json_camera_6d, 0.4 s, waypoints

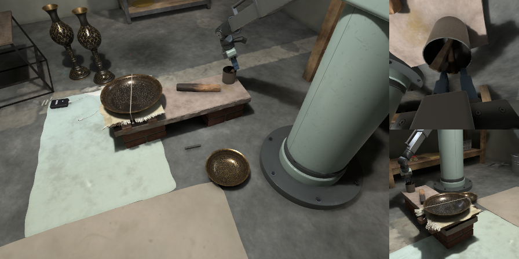R 237 -365 1367, 41 66 63, -9 -66 74, 25. Camera 1036, -2 -67 -74
{"arm": {"position": [0.237, -0.365, 1.367], "rotation": [-0.908, 0.360, 0.213, -0.089, -0.663, 0.743], "gripper": 0.025}}

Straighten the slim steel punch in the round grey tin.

{"arm": {"position": [0.237, -0.363, 1.367], "rotation": [-0.908, 0.360, 0.213, -0.088, -0.663, 0.744], "gripper": 0.000}}
